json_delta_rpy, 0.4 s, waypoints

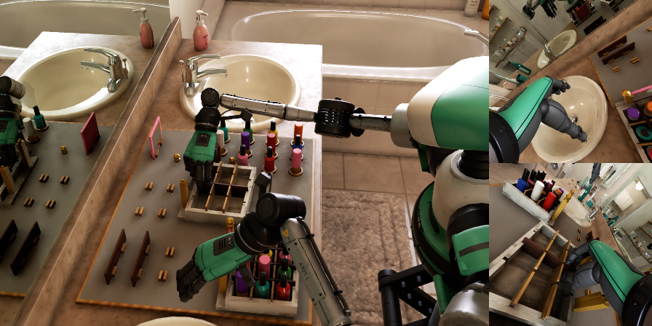R 625 -227 57, 3 21 -98, 4 98 21, 5, tips 15 38 124, 24 58 125, 6 58 125, -10 42 56, -22 42 51. L 517 200 206, 0 0 -100, -98 -17 0, 96, tips 15 12 123, 21 -106 124, 4 -106 125, -13 -107 122, -28 -104 102. Base. Camera 393 776 972, 10 -76 -64, -99 -12 -1

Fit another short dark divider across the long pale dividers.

{"right": {"position": {"x": 0.1, "y": 0.1, "z": 3.5}, "rotation": {"roll": 0.0, "pitch": 0.5, "yaw": 0.0}, "grip": 0.15, "thumb": {"thumb_x": -0.1, "thumb_y": -6.0, "thumb_z": 0.5}, "index": {"index_x": 0.0, "index_y": 3.1, "index_z": 0.3}, "middle": {"middle_x": -0.1, "middle_y": 3.1, "middle_z": 0.3}, "ring": {"ring_x": 0.0, "ring_y": -1.3, "ring_z": 7.0}, "little": {"little_x": 0.9, "little_y": -2.1, "little_z": 6.4}}, "left": {"position": {"x": -0.8, "y": 0.0, "z": -0.1}, "rotation": {"roll": -0.4, "pitch": -0.1, "yaw": -0.5}}, "base": {"forward": 0.1, "left": -0.3, "turn_left": 0.0}}
